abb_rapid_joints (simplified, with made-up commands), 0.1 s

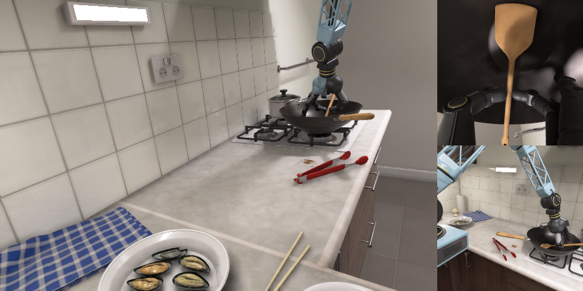R joints 20 39 -23 113 -5 14 -32, 555 -479 105, 7 -38 -92, 100 2 7, 8, tips 0 -18 158, 30 96 176, 0 14 161, -30 95 176. Torso joints 635. Camera 310 746 390, 53 -79 -31, -84 -52 -12
MoveAbsJ [20.2,38.8,-22.7,112.5,-5.4,14.2,-31.7], v10, fine, tool0;
g_MoveTo 8.4;
Set_thumb [0.0,-18.0,157.7];
Set_index [30.3,96.2,175.9];
Set_middle [0.0,13.7,160.6];
Set_ring [-30.3,94.6,175.9];
Set_torso [635.5];

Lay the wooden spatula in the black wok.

g_MoveTo 22.1;
Set_thumb [0.0,-24.5,157.7];
Set_index [30.3,109.2,168.4];
Set_middle [0.0,21.6,159.6];
Set_ring [-30.3,109.6,167.9];
